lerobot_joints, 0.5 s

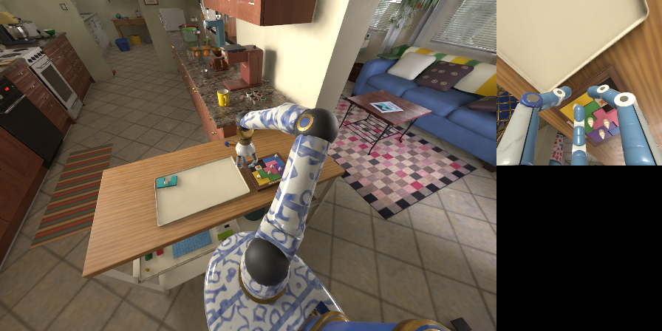R joints -108 -43 -121 101 -42 61 84, 464 -232 99, 0 0 -100, 15 -99 0, 30, tips 0 -23 147, 20 11 147, -20 11 146. Torso joints 489. Base. Camera 3 103 713, 54 -41 -74, -61 -80 0
{"j1.pos": -108.2, "j2.pos": -43.2, "j3.pos": -120.5, "j4.pos": 101.0, "j5.pos": -42.2, "j6.pos": 61.4, "j7.pos": 84.3, "grip.pos": 21, "thumb_x.pos": 0.0, "thumb_y.pos": -22.7, "thumb_z.pos": 146.7, "index_x.pos": 19.9, "index_y.pos": 11.5, "index_z.pos": 146.5, "middle_x.pos": -19.7, "middle_y.pos": 11.2, "middle_z.pos": 146.4, "t1.pos": 489.3, "forward.pos": 0.0, "left.pos": 0.0, "turn_left.pos": 0.0}

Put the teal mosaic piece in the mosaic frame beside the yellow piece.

{"j1.pos": -127.8, "j2.pos": -48.8, "j3.pos": -120.1, "j4.pos": 92.1, "j5.pos": -45.0, "j6.pos": 66.5, "j7.pos": 87.2, "grip.pos": 21, "thumb_x.pos": 0.0, "thumb_y.pos": -22.5, "thumb_z.pos": 147.0, "index_x.pos": 19.7, "index_y.pos": 10.9, "index_z.pos": 146.5, "middle_x.pos": -19.7, "middle_y.pos": 11.3, "middle_z.pos": 146.4, "t1.pos": 489.3, "forward.pos": 0.1, "left.pos": -0.1, "turn_left.pos": 0.0}
